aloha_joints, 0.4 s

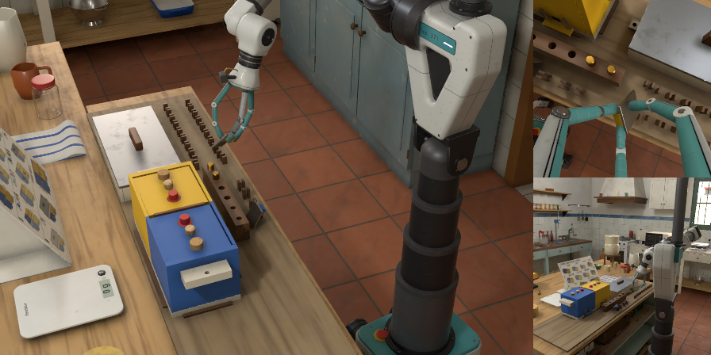R joints 55 108 -83 122 -101 41 -56, 341 -454 118, 35 4 -93, -22 -97 -12, 23, tips 0 -12 198, 16 9 199, -22 10 202. Torso joints 423. Base. Camera 1084 1137 1212, -39 -72 -57, -87 48 -2
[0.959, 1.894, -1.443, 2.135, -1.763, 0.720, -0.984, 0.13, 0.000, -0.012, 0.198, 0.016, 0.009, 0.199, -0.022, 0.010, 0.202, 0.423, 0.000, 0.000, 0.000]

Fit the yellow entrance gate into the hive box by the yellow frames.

[1.008, 1.838, -1.575, 1.749, -0.984, 0.885, -1.207, 0.05, 0.000, 0.000, 0.194, 0.016, 0.009, 0.200, -0.006, -0.006, 0.195, 0.423, 0.000, 0.000, 0.000]
